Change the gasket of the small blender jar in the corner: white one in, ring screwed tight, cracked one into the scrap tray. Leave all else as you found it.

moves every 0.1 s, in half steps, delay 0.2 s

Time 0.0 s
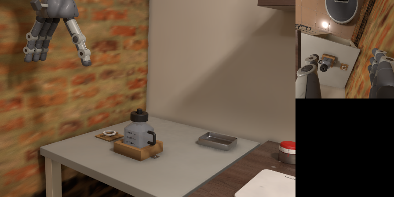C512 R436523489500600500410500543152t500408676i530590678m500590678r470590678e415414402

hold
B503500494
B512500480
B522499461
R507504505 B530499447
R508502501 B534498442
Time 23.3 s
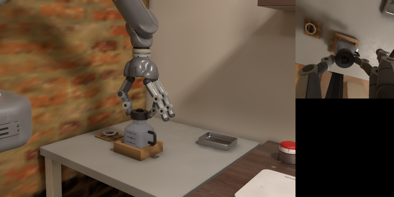C512 R494569518500600499595500469052t500461676i530600675m500537678r470602673e449441453

R498500500500394502500i500497501r500495502
R498500500498394502500
R500500500500394500500i500496501
R500500500500394500500
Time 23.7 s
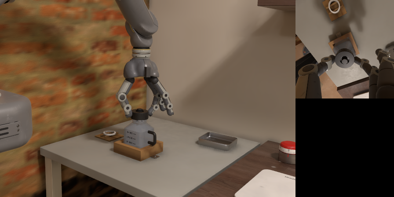C512 R494569518500600500588500548052t500461676i530598675m500537678r470597675e456441448

R498498500500396502500
R498500500498396502500
R500500500500394500500
R498500500500394500500
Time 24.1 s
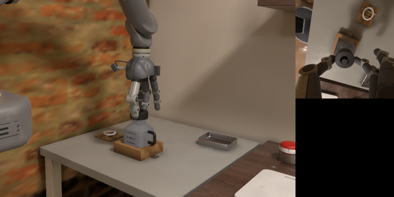C512 R494569518500600500535500594052t500461676i530594676m500537678r470595676e462441445

R498500498500394500500
R500500498500394500500
R500500498500394500500
R498500498498394500500
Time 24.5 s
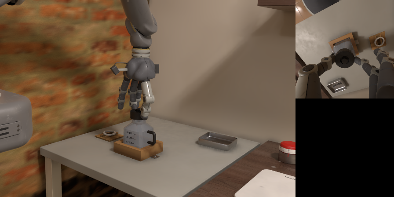C512 R493568518500600500448500585052t500461676i530594676m500537678r470594676e468443441

R500500498498394500500
R500500500500394500500
R500500498500396500500
R500498498500412500500
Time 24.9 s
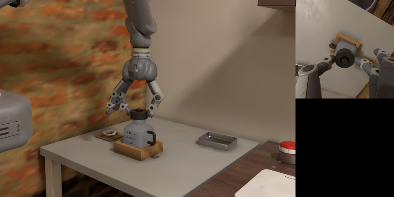C512 R493568518500600499402500520052t500461676i530594676m500537678r470594676e474445438

R502498500500436500500e521510487
R500490500500462500500
R500476500
R500464500500498500500
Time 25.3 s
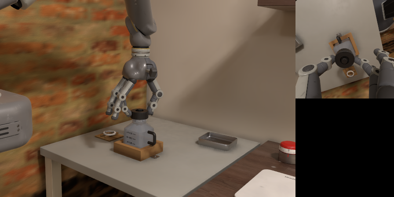C512 R493568518500600500408500460052t500461676i530594676m500537678r470594676e478447435

R500462498
R500474500
hold
R500498500
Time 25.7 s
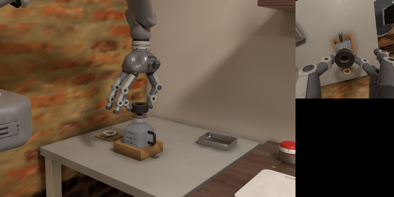C512 R493562518500600500414500450052t500461676i530594676m500537678r470594676e477445433

hold
hold
R500490498500502500500
R500476496500504500500
R492472471500522500500
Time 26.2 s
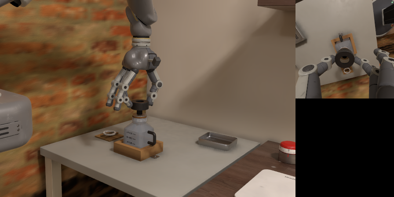C512 R493560518500600500413500450052t500461676i530594676m500537678r470594676e477444433

R484478437500550500500
R479488412500570500500
R477496400500578500500
R477510400500578502500
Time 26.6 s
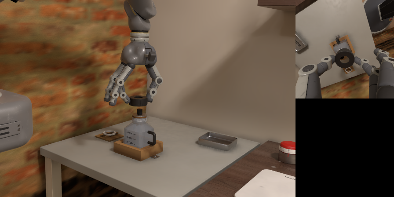C512 R492556514500600500408500462052t500461676i530594676m500537678r470594676e473437428

R478528406500574502500
R483556430498556500500
R491582461498532500500
R496600484498516502500
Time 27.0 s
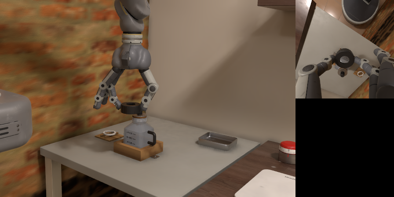C512 R487557492500600501402500519052t500461676i530594676m500537678r470594676e464426417

R499604494
R498600498
R498594500
R500576502
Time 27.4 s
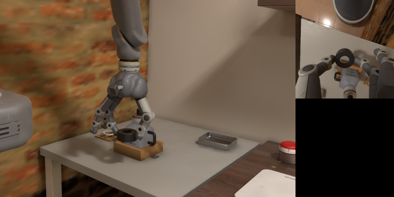C512 R486578484499600500409499541052t500461676i530594676m500537678r470594676e470433424

R500550500
R500530500
R500518500t500515497
R500512500t500507499m500488498
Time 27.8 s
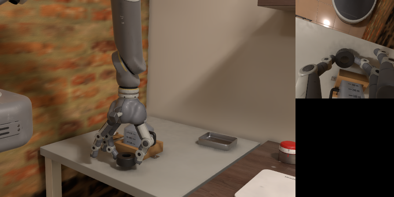C512 R485595484499600499409499541052t500461676i530594676m500537678r470594676e476442433

R500506500t500499500m500500501
Rt500498500m500501500
Rt500497500m500502500
Rt500497500m500503499
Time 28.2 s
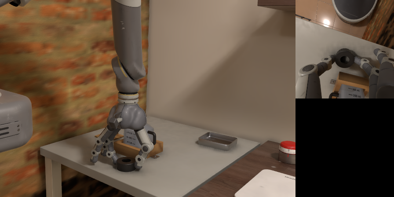C512 R485598484499600500409500541053t500460676i530594676m500537678r470594676e476444434

Rt500494500i500510495m500506500r500510495
Rt500496500i500520489m500505500r500517491
Rr500517491
Ri500515491r500516489
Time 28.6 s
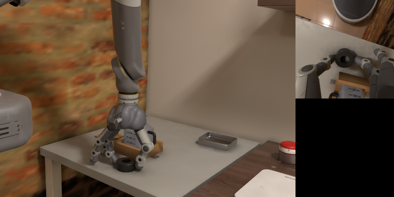C512 R485598484499600500409500541061t500456676i530596675m500541678r470596675e476444434

R500490500i500511492r500514489
R500476500t500501500i500510492m500499500r500512490
R500452500500502500500t500509500m500491500r500508494
R500428500500508500500t500512500m500488500
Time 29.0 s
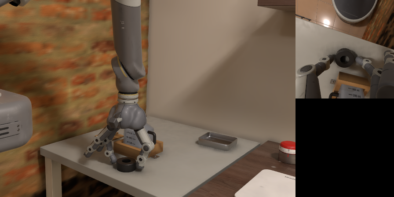C512 R485598484499600500409500541067t500454676i530618663m500544678r470617663e476444434

R500410500500514498500t500512500m500488500
R500402500500518498500t500512500m500488500
R500400504498522500500t500504499i500499501m500493498r500499501
R503402508498522502500t500513497i500494505m500480494r500496503
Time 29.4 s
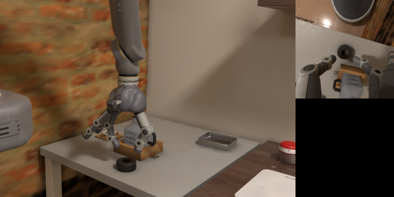C512 R485586484500600500410500544050t500462676i530624658m500536678r470625656e471435427

R508414529498518500500t500503499i500500499m500496499r500499500
R513432557498516500500t500511497i500497503m500485496r500498502
R520458580498510500500t500497501i500504497m500506503r500503498
R526484594500504500500t500498502m500507503
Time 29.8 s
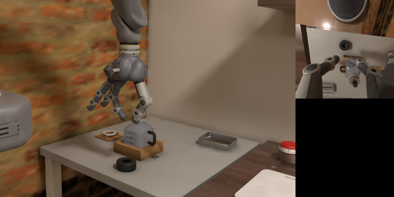C512 R486562487501600500419501559021t500473674i530621660m500518675r470622659e462425419

R524498596t500496502i500502498
R522502592m500505501
R517504574500500500500
R512504551i500503497
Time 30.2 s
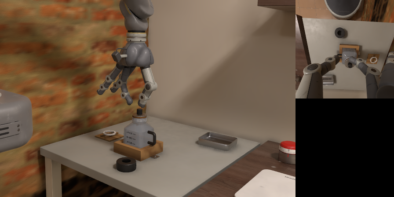C512 R491556506500600499422501563028t500472675i530624657m500524678r470624658e465432429

R507502525
R503500508
hold
hold
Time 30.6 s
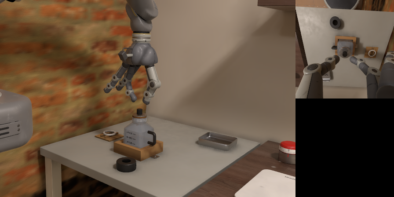C512 R493557518500600498422501563030t500472676i530622659m500526678r470623658e468439437

R500514498i500502498m500499500
R498528498t500503499i500501499m500494498r500499500
R498534498t500499500i500502498m500499500r500501499
R500530500t500503499i500502498m500496499r500501499
